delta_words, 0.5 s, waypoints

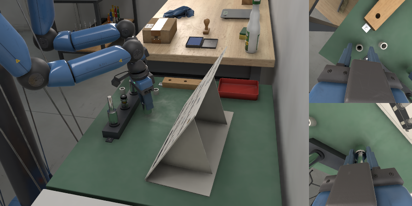R -70 613 957, 13 99 7, 47 0 -88, 33. L -79 607 1190, 28 96 8, 30 0 -95, 46. Base. Camera 669, -4 54 84, 100 7 0

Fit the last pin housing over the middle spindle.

R left 57 up 79 away 15 ccw 5 close 33 L right 0 B500500500
